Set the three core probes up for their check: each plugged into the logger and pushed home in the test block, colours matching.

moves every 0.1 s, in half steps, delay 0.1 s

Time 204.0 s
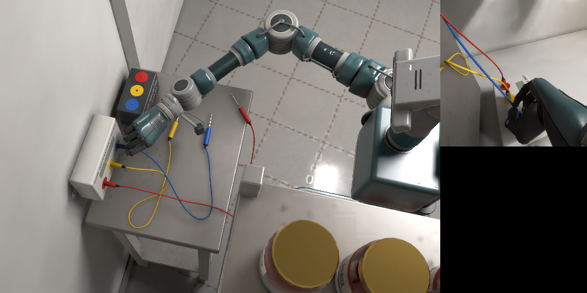C566 R445779373422556473487442419000t520538605i519556606m506544563r490541557l478541552e550753454

Rt499510495r500502499
Ri502490496
Rt498510495
hold
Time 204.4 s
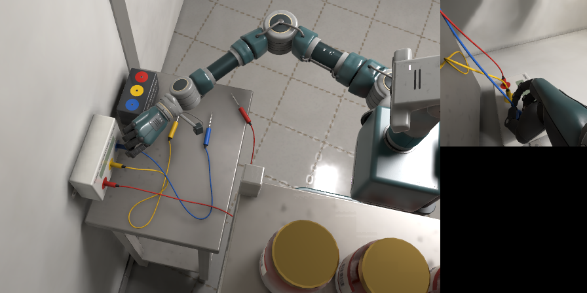C566 R444780373422556473486442419000t522540604i523555606m506545563r490543556l478542551e549753454

R491498508t497506498i496493497
R489496508t497504499i495494497
R489494508t498501501i497495497
R485490515t499500502i500497499
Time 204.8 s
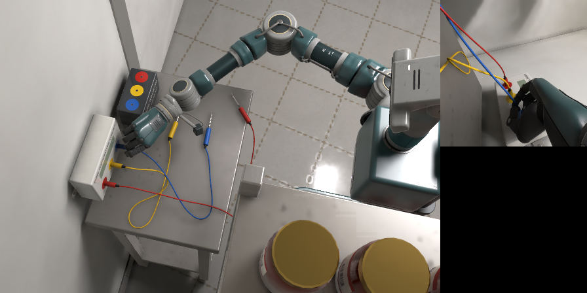C566 R444781373422556473487443419000t519541603i519554606m506545563r490543556l478542551e549753453

R483490518t499500501i500499500
Rt499499501i500500501m500500501r500499501l501500501
Ri499501502m500499503r500499502l501499502
Rt498499501m500499504r500499503l501499503
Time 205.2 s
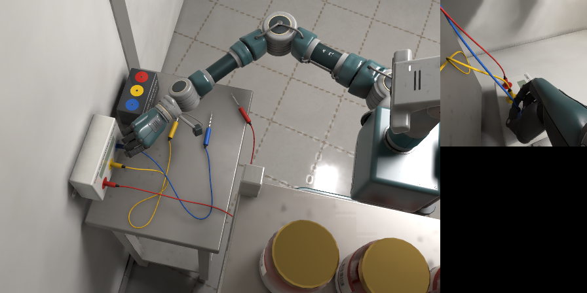C566 R444781372422556473487443419000t519540604i520553605m506545563r490543556l478542552e549753453

Rt498499501m500499504r500499503l500499503
R487492517t498499501i499502502m500500502l500500502
R492494512t499496502i499504503m500500502r500500502l500500502
R499494506500502500500t498492503i498509503m500499504r500500503l501498503
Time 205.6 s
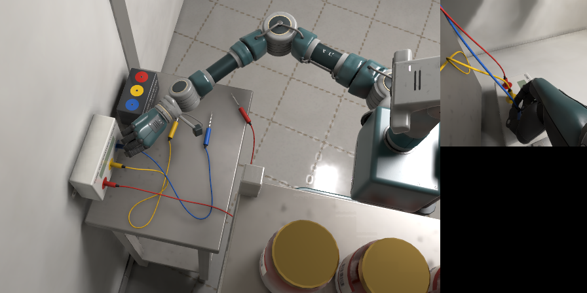C566 R444781372422556473487443419000t519539605i519553605m506544567r490542560l478540555e549753453

R504496499500500500500t499489501i498512502m500498505r500501504l500499504
R505496495t499492500i498512502r500500502l501499503
R507498493500498500500i499508501m500500502r500500502l500500502
Ri500502500m500502502
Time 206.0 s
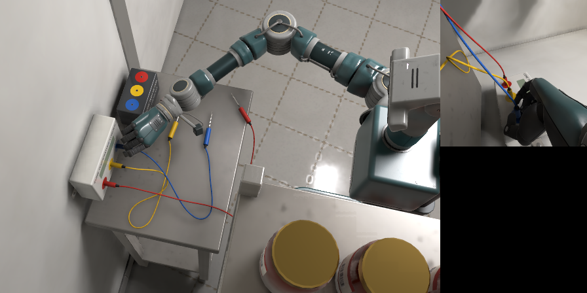C566 R444781373421556474486442419010t517529606i517566608m506542572r490542564l479539559e550754454

R510494498r500499501
R515492501r500499501
R522484506i500499500m500500501
R532478506r500499501
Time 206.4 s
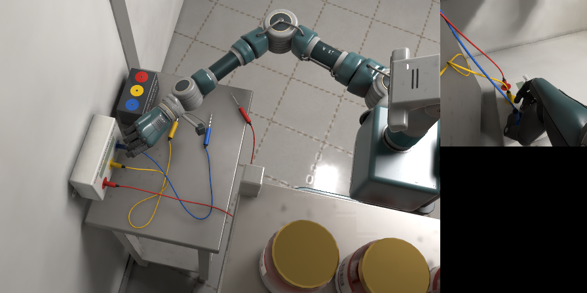C566 R446779373422556473487442419013t517528606i518567607m506544574r490541565l478539559e550753455

R542476508
R551474508
R560470506
R570470502
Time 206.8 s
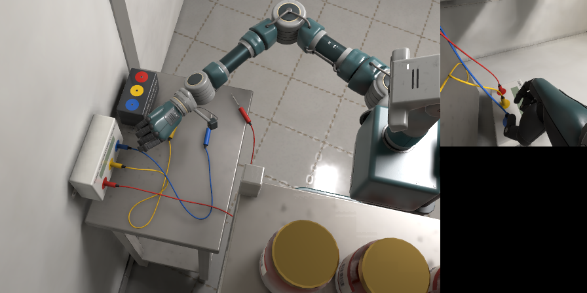C566 R456774375421556473487442419012t517528606i517566608m506543574r490540566l478539559e556751461

R573474499
R571478500
R555484499
R534488497
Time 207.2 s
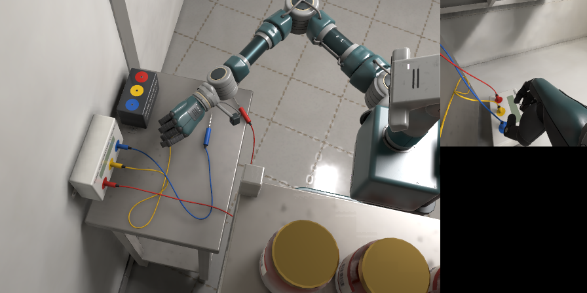C566 R471769376421556473487442419012t517528606i517566608m506543574r490540566l478539559e565749469

R516494497
hold
hold
hold
Rt500499501i500501502
